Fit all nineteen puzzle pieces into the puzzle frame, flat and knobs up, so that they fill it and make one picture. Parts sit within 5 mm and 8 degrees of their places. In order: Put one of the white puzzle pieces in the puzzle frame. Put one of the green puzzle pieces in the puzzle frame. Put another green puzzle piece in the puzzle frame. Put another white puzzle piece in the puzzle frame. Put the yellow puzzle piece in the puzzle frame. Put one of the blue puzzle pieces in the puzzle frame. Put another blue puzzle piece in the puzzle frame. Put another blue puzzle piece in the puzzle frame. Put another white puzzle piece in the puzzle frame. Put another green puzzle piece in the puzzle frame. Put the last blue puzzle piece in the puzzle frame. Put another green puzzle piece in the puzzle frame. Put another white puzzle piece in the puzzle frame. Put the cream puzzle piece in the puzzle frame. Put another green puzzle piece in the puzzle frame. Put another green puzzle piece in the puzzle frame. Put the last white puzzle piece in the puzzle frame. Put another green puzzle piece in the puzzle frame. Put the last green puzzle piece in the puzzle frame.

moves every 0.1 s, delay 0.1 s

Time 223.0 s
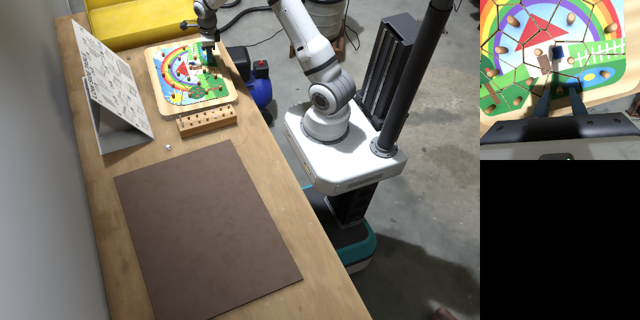C553 R466786600500600501492499600034e516666549

R501461493
R501457490
R501455488
R502455486
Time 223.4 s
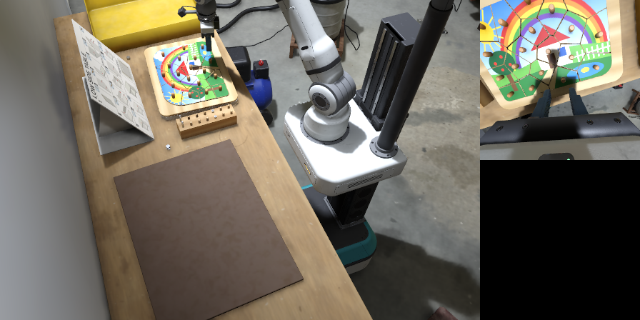C553 R467767596500600501492499600034e523657541

R502457486
R502463487
R501469489499500500500
R501476491
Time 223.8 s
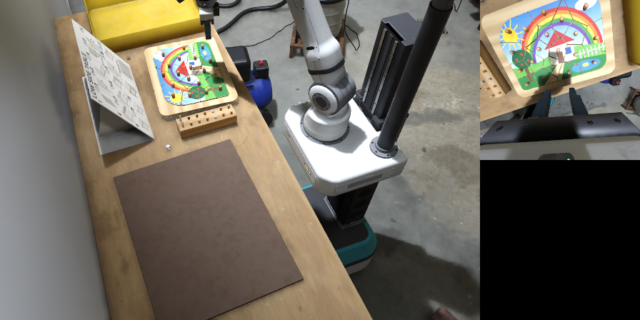C553 R468751590500600501492500600034e529651534

R500483494
R500489496
hold
hold
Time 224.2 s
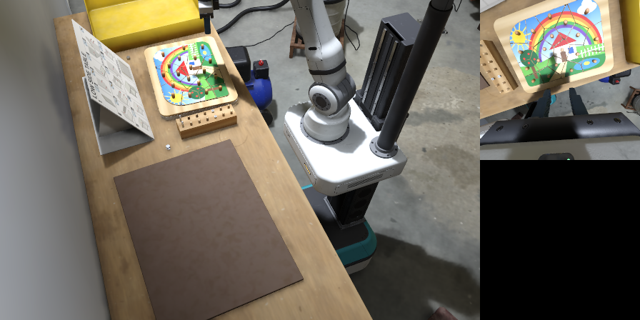C553 R468746588500600500492500600034e531649531

hold
hold
hold
hold
